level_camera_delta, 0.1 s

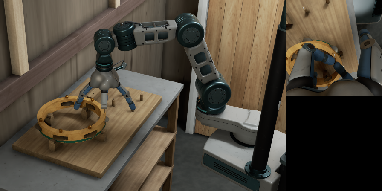R -106 944 1471, 0 100 0, 4 0 -100, 4, tips 0 -12 127, 102 0 153, 0 11 127, -102 0 153. Camera 1928, 2 52 86, 100 -4 0

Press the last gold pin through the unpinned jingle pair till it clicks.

R498501502500500500497t500502499i500500500m500498499r500500500
